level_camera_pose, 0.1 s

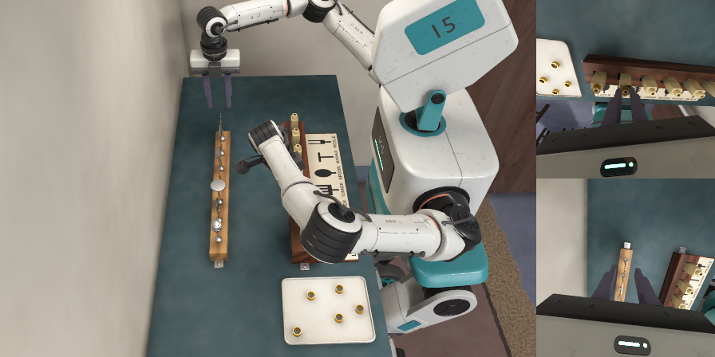R -139 927 1102, 0 100 0, 100 0 3, 42. L 89 976 786, 36 93 10, -29 0 96, 18. Base. Camera 1106, 0 75 66, 100 0 0
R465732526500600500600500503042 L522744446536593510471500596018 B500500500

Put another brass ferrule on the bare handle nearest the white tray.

R465732525 L522744446536593510471500596032
